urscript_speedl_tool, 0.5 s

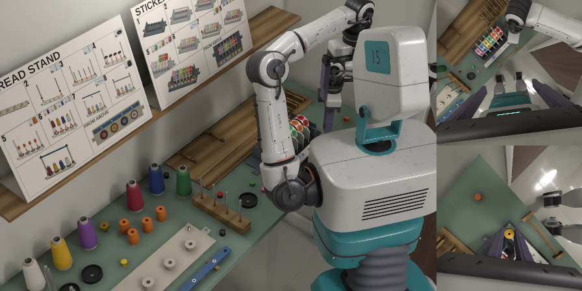R 343 1332 1602, 0 100 0, -4 0 -100, 25. L 342 1025 1393, 0 100 0, 97 0 25, 128. Base. Camera 1382, -1 66 75, 100 2 0

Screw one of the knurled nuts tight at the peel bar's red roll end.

speedl(in_tool([0.000, 0.000, 0.000, 0.00, 0.00, 0.01]), a=5) # right
rq_move(175) # right
speedl(in_tool([0.000, 0.000, 0.000, 0.00, 0.00, 0.00]), a=5) # left
rq_move(0) # left
set_base([0.000, 0.000, 0.000])
